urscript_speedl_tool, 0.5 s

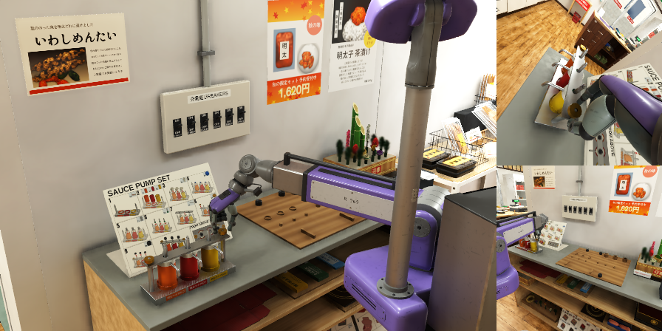R -89 780 1443, 0 100 0, -92 0 -39, 16, tips 15 23 122, 15 72 123, 6 35 85, -8 31 78, -18 32 69. Base. Camera 925, 0 36 93, 100 0 0

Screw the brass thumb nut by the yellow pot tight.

speedl(in_tool([0.000, 0.000, 0.000, 0.00, 0.01, 0.03]), a=5)
rq_move(226)
set_thumb([0.000, 0.010, 0.000])
set_index([0.000, -0.004, 0.000])
set_middle([0.000, 0.002, 0.002])
set_ring([0.000, 0.000, 0.000])
set_little([0.000, 0.000, 0.000])
set_base([0.000, 0.000, 0.000])
